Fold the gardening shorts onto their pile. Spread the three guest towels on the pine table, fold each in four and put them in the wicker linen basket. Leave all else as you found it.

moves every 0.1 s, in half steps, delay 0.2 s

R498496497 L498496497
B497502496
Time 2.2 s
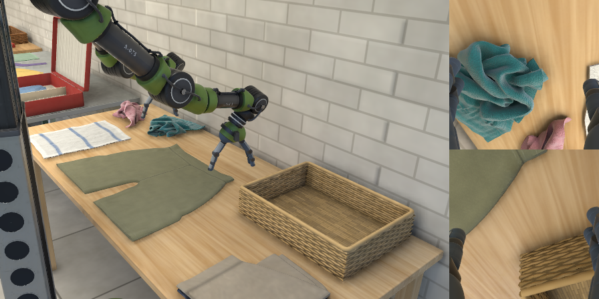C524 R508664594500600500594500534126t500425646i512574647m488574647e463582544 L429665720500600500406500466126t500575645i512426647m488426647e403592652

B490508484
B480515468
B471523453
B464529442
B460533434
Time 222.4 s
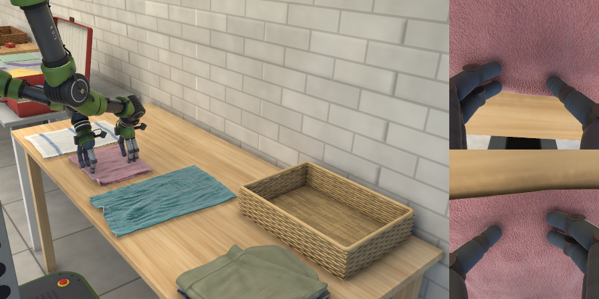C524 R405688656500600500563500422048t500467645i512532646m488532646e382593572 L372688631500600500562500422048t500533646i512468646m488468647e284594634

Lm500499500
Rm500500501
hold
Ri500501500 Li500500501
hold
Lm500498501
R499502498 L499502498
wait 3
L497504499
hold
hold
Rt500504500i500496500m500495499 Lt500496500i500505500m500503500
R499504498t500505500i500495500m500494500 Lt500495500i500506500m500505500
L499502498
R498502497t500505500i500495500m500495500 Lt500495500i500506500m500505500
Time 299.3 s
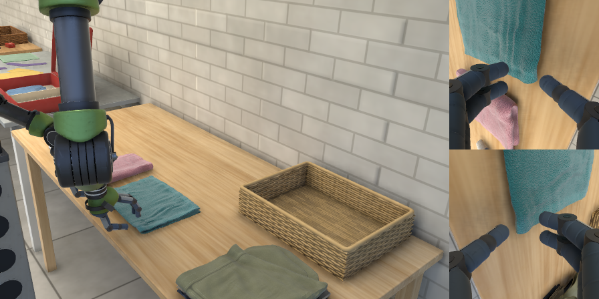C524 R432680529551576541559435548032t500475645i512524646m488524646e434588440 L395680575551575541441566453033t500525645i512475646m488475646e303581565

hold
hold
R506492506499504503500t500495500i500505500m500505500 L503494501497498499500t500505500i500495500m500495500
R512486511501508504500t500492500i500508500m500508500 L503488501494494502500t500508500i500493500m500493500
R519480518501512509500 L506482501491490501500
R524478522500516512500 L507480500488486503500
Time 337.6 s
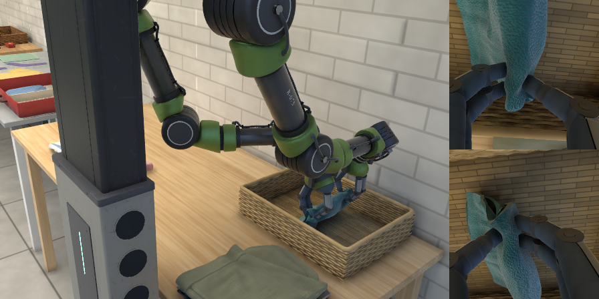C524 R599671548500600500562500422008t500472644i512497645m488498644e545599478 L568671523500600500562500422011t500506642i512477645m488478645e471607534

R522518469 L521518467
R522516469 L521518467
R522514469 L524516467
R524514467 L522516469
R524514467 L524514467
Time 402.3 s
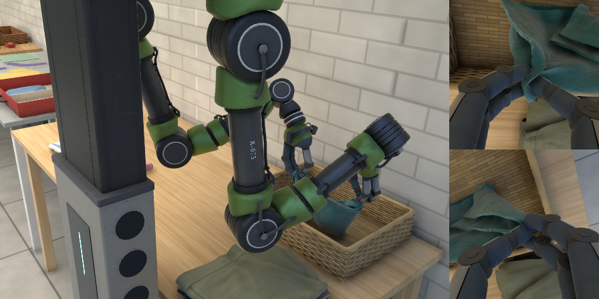C524 R589640499515598515540508409000t500500643i512509645m488500645e516627449 L553644543504600498562496422000t500514644i512498645m488497646e464624539

R497482502494504494500 L482472524507500500500
R498484501494506494500 L484474520506500498500
R499486503493506497500 L487478516506500498500
R498490501494504499500 L490482514
R498492501496502501500 L492488510
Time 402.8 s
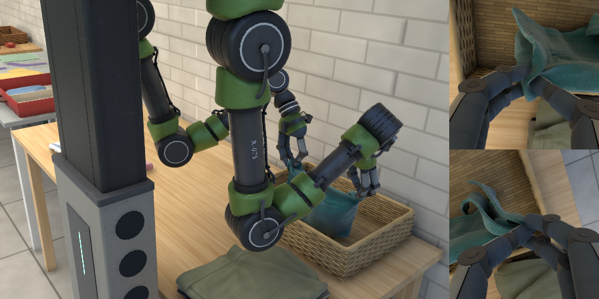C524 R589637500520597509537501407000t500500643i512509645m488500645e516627450 L550638549505600503562499422000t500514644i512498645m488497646e464624540

hold
hold
hold
hold
R499490498e499494498 L497490499e497494499
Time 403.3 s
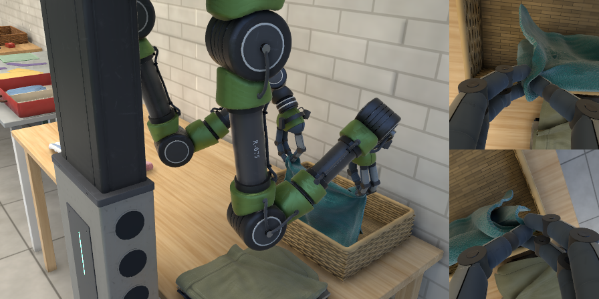C524 R589636500520598507536499407000t500500643i512509645m488500645e517627450 L549636550505600504562500422000t500514644i512498645m488497646e464624540

R499478498e499480498 L497478499e497482499
R499460498e497464499 L497462499e497464499
R497444499e500452500 L497446499e500452500
R497432499e504446502 L497432499e504446502
R497430499e504446502 L497430499e506444501
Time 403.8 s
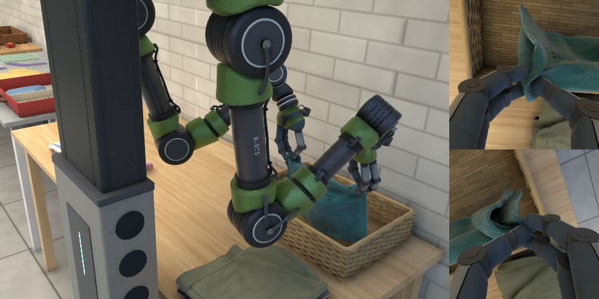C524 R589632500520598507536499407000t500500643i512509645m488500645e518622450 L549632550505600504562500422000t500514644i512498645m488497646e464619540

R499436498e503446501 L497436499e503446501
R499442498e500446500 L497442499e500446500
R499446498e497446499 L497446499e497448499
R497444499e497446499 L497444499e497446499
R497442499e497446499 L496442501e497446499
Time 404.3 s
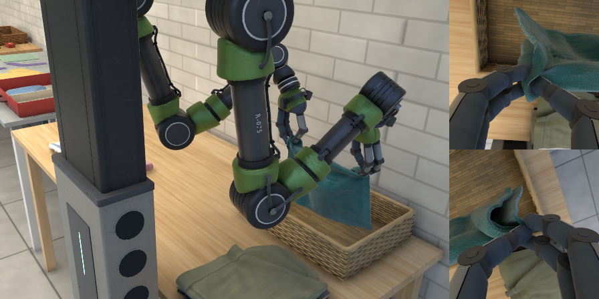C524 R589619500520598507536499407000t500500643i512509645m488500645e518610451 L549619550505600504562500422000t500514644i512498645m488497646e465607540

R497442499e497446499 L496442501e497446499
R497444499e497446499 L496444501e497446499
R497452499e493446497 L497452499e494448499
R497464499e492456496 L498466501e493458497
hold
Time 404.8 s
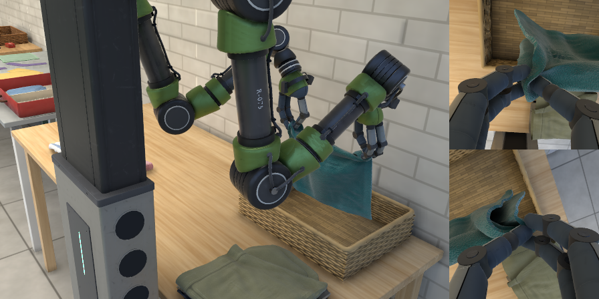C524 R589608500520598507536499407000t500500643i512509645m488500645e518599451 L549608550505600504562500422000t500514644i512498645m488497646e465596540

hold
R499496498
hold
L497494499
hold
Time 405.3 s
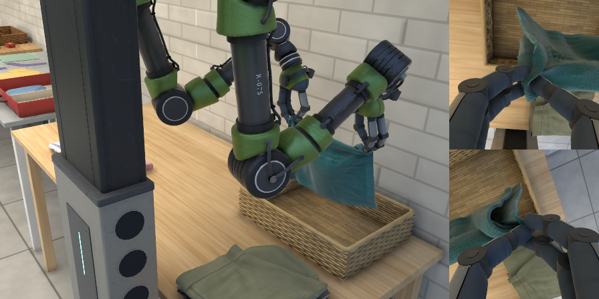C524 R589605500520598507536499407000t500500643i512509645m488500645e517596450 L549605550505600504562500422000t500514644i512498645m488497646e464593540

hold
B499503500
B498509500
B496518499
B494528499
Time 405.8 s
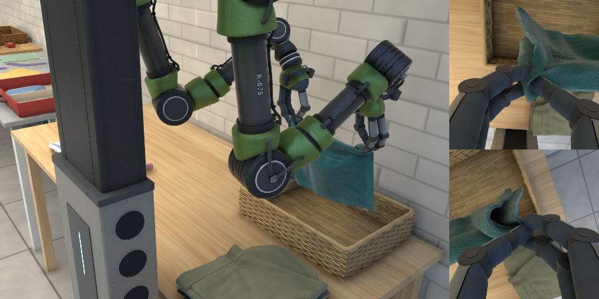C524 R589605500520598507536499407000t500500643i512509645m488500645e516596451 L549605550505600504562500422000t500514644i512498645m488497646e463593541

B492537499
B490545499
B488551499
B487557499
B487561499
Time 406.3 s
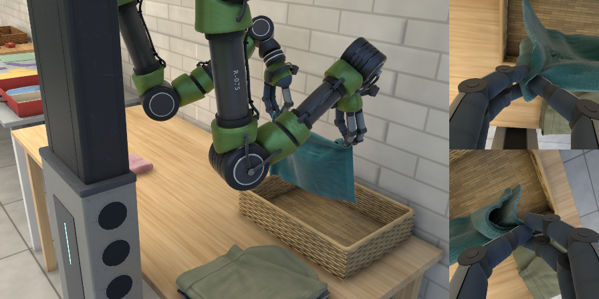C524 R576605510520598507535499406000t500500643i512509645m488500645e504596461 L536605560505600504562500422000t500514644i512498645m488497646e451593551

B486565498
B485567498
B485568499
B485568499
B485567498
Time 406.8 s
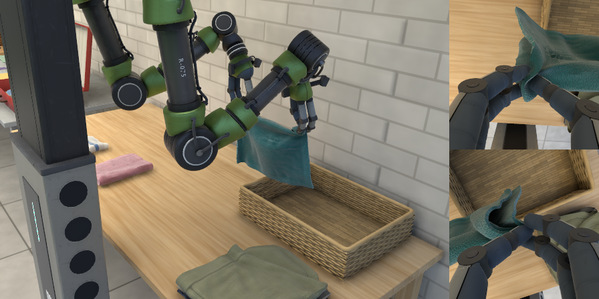C524 R547605533520598506535499406000t500500643i512509645m488500645e472596487 L507605584505600504562500421000t500514644i512498645m488497646e419593577

B486564498
B487559499
B488554499
R502498496 B489547499
B491540499
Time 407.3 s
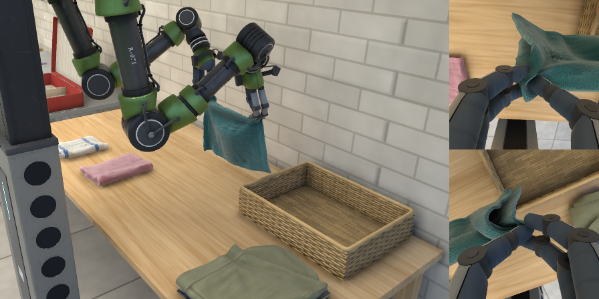C524 R519604556520598506534499406000t500500643i512509645m488500645e445596508 L480605606505600504561500421000t500514644i512498645m488497646e393593599

B493532499
B495524499
B497514500
hold
hold
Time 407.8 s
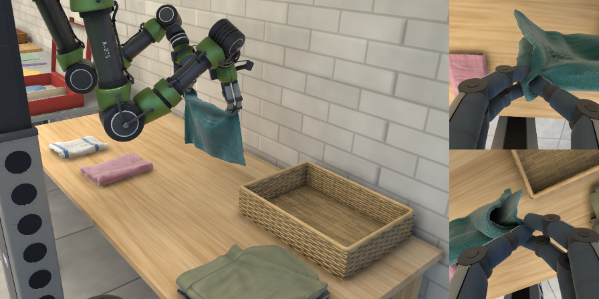C524 R505604567521598506534499406000t500500643i512509645m488500645e433596518 L466605618505600504561500421000t500514644i512498645m488497646e381593609

hold
hold
hold
hold
hold
